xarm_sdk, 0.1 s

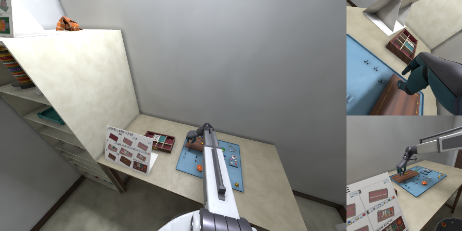R 658 -139 91, 4 3 -100, 50 86 5, 4, tips 15 31 122, 15 64 123, 6 36 86, -9 31 79, -18 32 70. Base. Camera 38 152 934, 76 -17 -63, -22 -98 0
arm.set_servo_cartesian([658.1, -139.2, 91.3, 177.0, 1.1, 149.8])
arm.set_gripper_position(41)
arm.move_thumb(14.8, 31.0, 122.1)
arm.move_index(15.4, 64.5, 122.5)
arm.move_middle(6.3, 36.5, 86.3)
arm.move_ring(-8.6, 31.3, 78.5)
arm.move_little(-18.1, 31.8, 70.2)
base.move(0.0, 0.0, 0.0)

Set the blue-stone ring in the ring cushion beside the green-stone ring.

arm.set_servo_cartesian([630.8, -188.8, 90.4, 178.3, 0.5, 149.3])
arm.set_gripper_position(43)
arm.move_thumb(14.9, 30.7, 122.1)
arm.move_index(15.4, 64.4, 122.6)
arm.move_middle(6.3, 36.6, 86.4)
arm.move_ring(-8.6, 31.1, 78.1)
arm.move_little(-18.0, 32.0, 70.8)
base.move(0.0, -0.3, 0.0)
